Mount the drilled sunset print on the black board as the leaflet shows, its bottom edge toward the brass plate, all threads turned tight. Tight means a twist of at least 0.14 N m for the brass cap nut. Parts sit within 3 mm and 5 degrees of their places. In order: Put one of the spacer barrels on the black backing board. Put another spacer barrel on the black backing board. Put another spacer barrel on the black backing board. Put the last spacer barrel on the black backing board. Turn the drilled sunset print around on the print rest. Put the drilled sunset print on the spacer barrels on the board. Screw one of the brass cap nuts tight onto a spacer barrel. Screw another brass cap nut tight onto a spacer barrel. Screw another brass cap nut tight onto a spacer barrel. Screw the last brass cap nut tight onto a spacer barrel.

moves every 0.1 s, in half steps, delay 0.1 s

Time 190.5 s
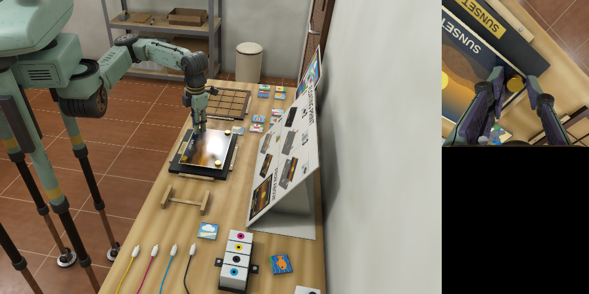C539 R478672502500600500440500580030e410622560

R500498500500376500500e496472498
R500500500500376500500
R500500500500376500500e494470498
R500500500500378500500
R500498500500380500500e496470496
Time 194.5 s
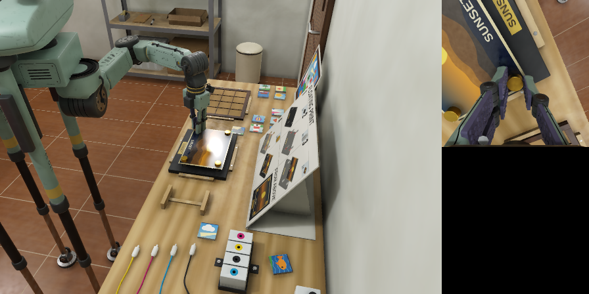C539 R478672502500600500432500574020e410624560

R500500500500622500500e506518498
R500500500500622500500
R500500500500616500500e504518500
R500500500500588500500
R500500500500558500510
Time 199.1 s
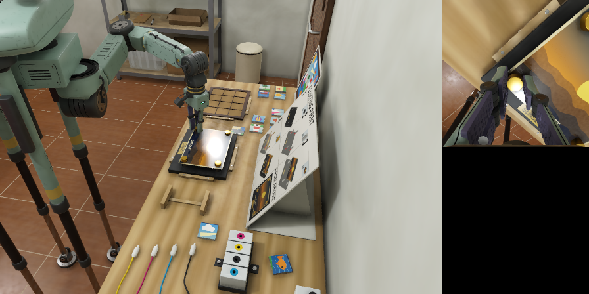C539 R478672502500600500552500414020e408610559

R500500500500620500500e504526504
R500500500500618500500
R500500500500618500500
R500500500500620500500e504526502
R500500500500620500500
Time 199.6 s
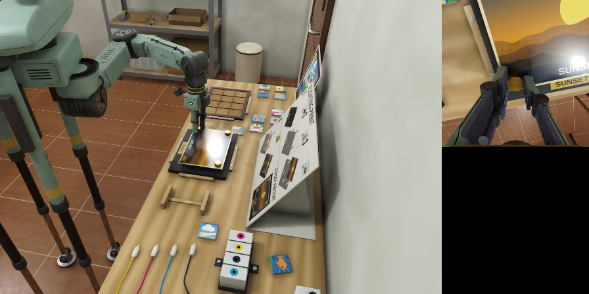C539 R478672502500600500448500414020e409618560

R500500500500622500500e502520502
R500500500500622500500
R500500500500620500500e504518500
R500500500500618500500
R500500500500622500500e498492500
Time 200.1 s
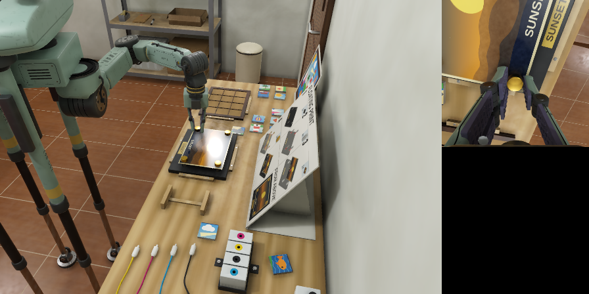C539 R478672502500600500400500506020e410624560

R500500500500620500500e496480500
R500500500500622500500e498492500
R500500500500622500500
R500500500500622500500e504522500
R500500500500620500500
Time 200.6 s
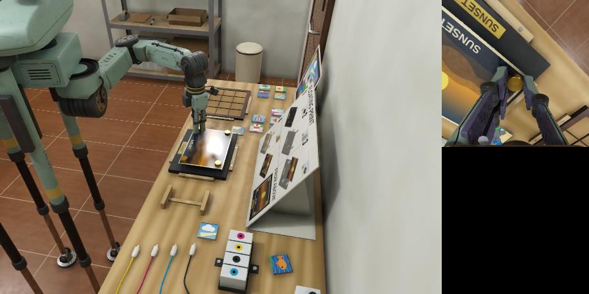C539 R478672502500600500460500592020e410624560

R500500500500616500500e504516500
R500500500500588500500
R500500500500556500510
R500500500500524500500
R500500500500496500500
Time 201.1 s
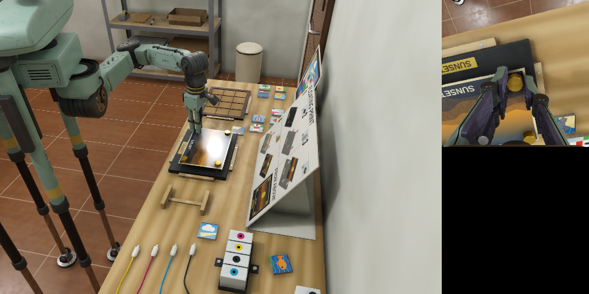C539 R478672502500600500544500590021e411628560

R500500500500448500500e500488500
R500498500500404500500e488446502
R500498500500382500500e486430500
R498498500500380500500
R500498500500378500500e496474498
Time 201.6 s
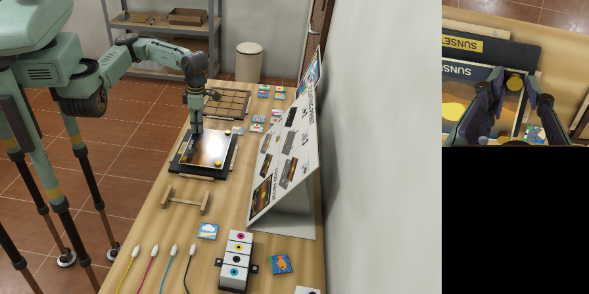C539 R478672502500600500491500600030e410620560

R500498500500378500500e492472500
R500498500500374500500
R500500500500378500500e492468498
R500500500500378500500
R500498500500376500500
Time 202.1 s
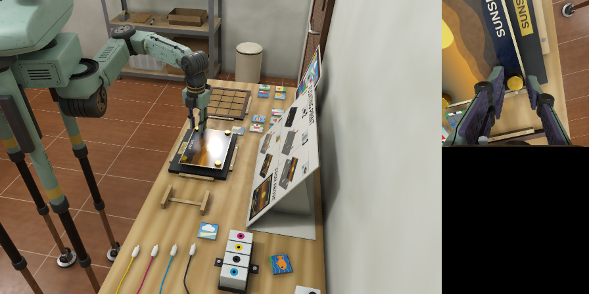C539 R478672502500600500407500536030e408613559

R500498500500376498500
R500498500500378498500
R500498498500378500500
R500498498500378500500e498468492
R500500500498378500500e494462490
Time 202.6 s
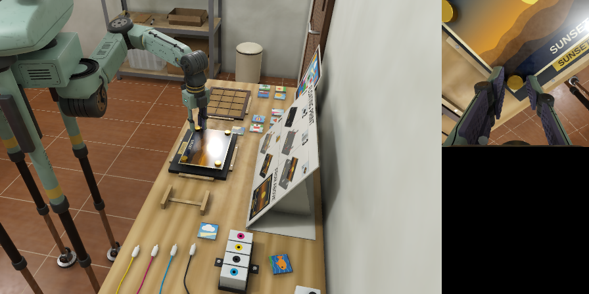C539 R478671502500600500427500431030e407607558

R500498502500378500500
R500498500500378500500
R500500498500380500500e498490498
R500500500500378500500e500512504
R502498500500378500500
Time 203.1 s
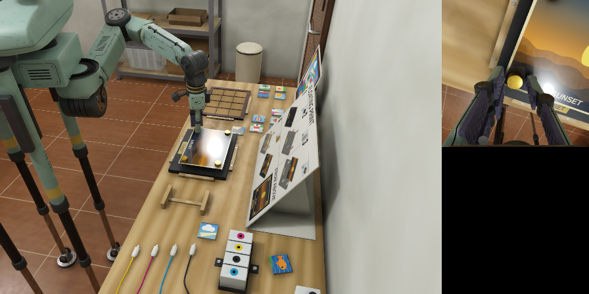C539 R478671502500600500540500408030e407600556

R502498502500378500500e498502502
R500498500500376500500e500500500
R500500500500378498500
R500500500500386500479e498504502
R500498500500424500500
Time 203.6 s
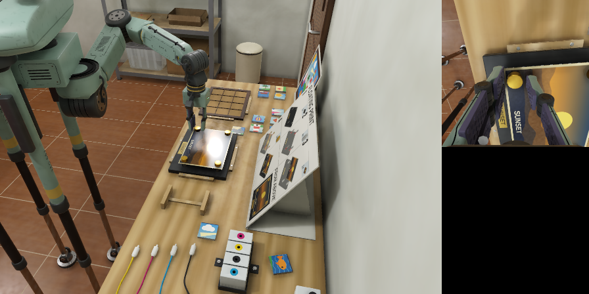C539 R478671502500600500599500484030e407599556

R500500500500476500500
R500500500500542500500
R500500500500594500500
R500500500500620500500
R500500500500624500500e506538508
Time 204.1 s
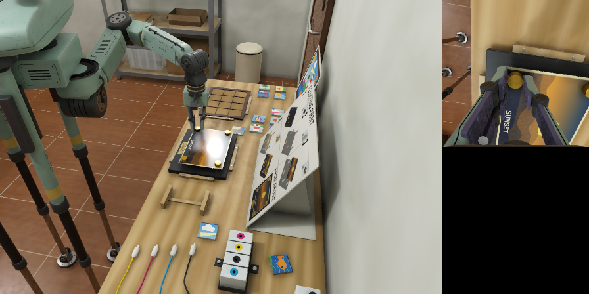C539 R478671502500600500599500484020e407604557

R500500500500622500500
R500500500500624500500e504530506
R500500500500624500500
R500500500500624500500e504528504
R500500500500624500500
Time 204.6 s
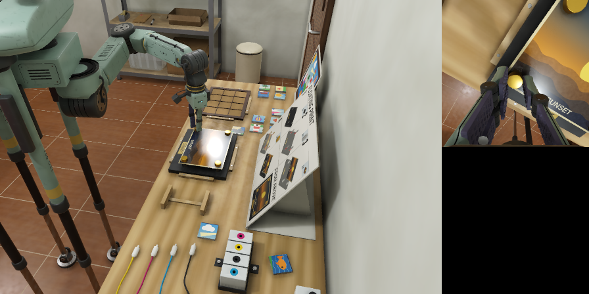C539 R478671502500600500529500404020e408613559

R500500500500624500500e506530502
R500500500500624500500
R500500500500624500500e506522500
R500500500500626500500
R500500500500624500500e508522498
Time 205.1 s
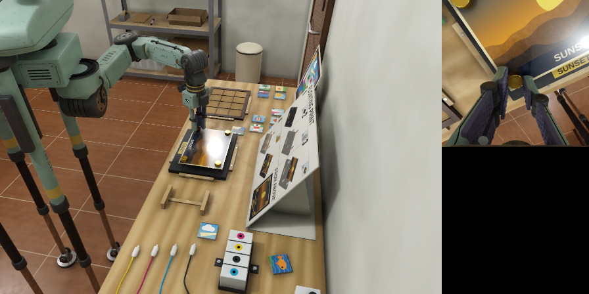C539 R478671502500600500426500433020e410621560

R500502500500622500500e500504500
R500504500500624500500e496486500
R500506500500624500500e498496500
R500508500500624500500
R500508500500626500500e504526500
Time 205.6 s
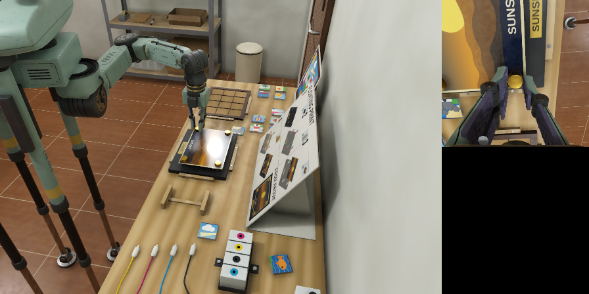C539 R478671502500600500407500537020e410622560

R500510500500624500500e498498500
R500510498500624500500e496484500
R500510500500626500500e498498500
R500508500500626502500e504514500
R500508500500618500500e502520500
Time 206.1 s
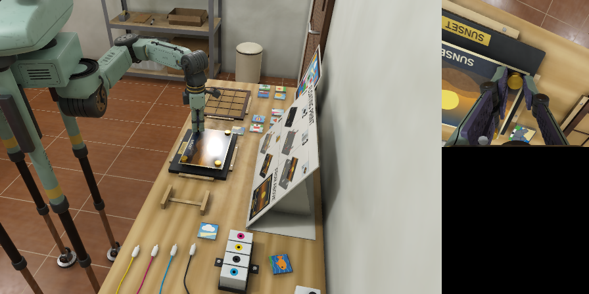C539 R478671502500600500493500600020e410622560

R500508500498578500500e500520500
hold
hold
R500508500500502502500
hold
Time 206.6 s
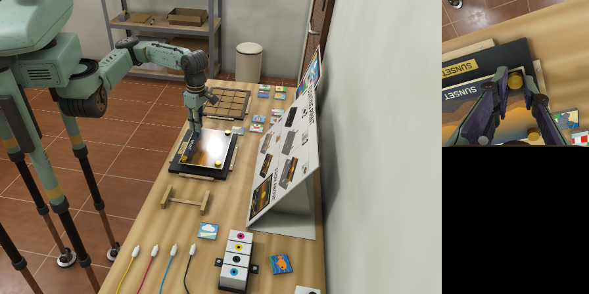C539 R478671502501600500547500588020e410625560

hold
R500508500500500500514
hold
hold
hold
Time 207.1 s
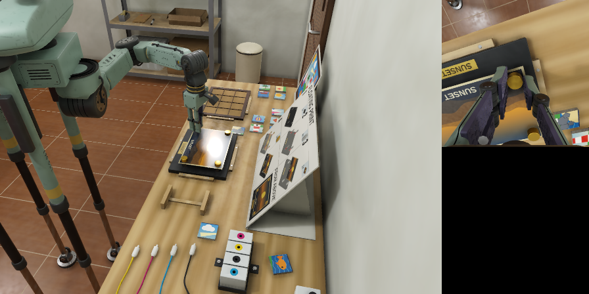C539 R478671502500600500548500588024e410625560

hold
hold
hold
hold
R500464500500496500540
R500430502500492500540
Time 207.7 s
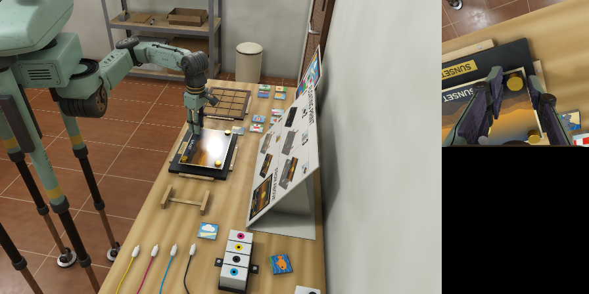C539 R478672502500600500547500588034e410626560

R498420512500478500540e494450498
R493434528500462500540e470432497
R491448554500446500540e444424497
R486460574500436500540e434444496
R486468582500432502533e438468498
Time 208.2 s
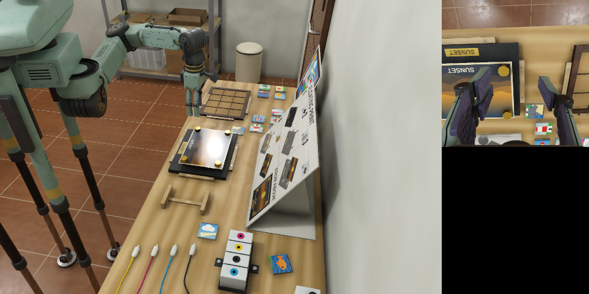C539 R477654510500600500517500599067e405611559

R486472580500434502500e444480499
R491484550500460500500e466486497
R496494520500484500500
hold
hold
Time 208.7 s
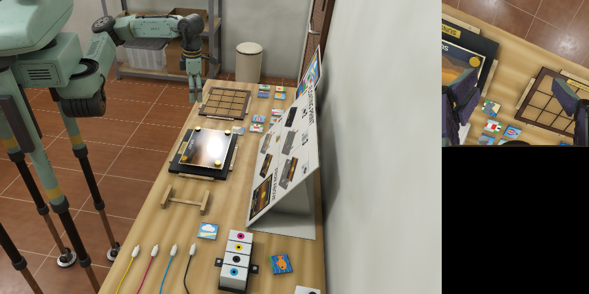C539 R474649523500600499479501598096e393606559

hold
hold
hold
hold
hold
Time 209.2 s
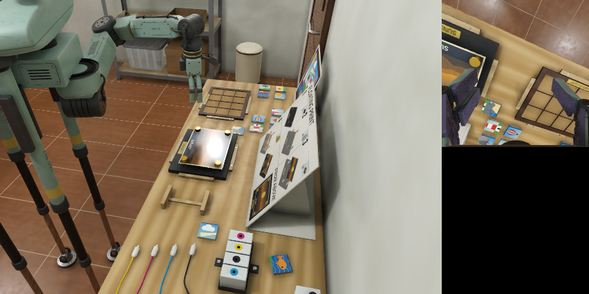C539 R474649523500600500480500598096e394606559

hold
hold
hold
hold
hold
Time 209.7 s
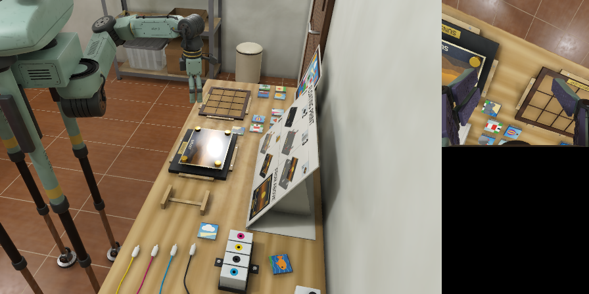C539 R474649523500600500480500598096e394606559

done
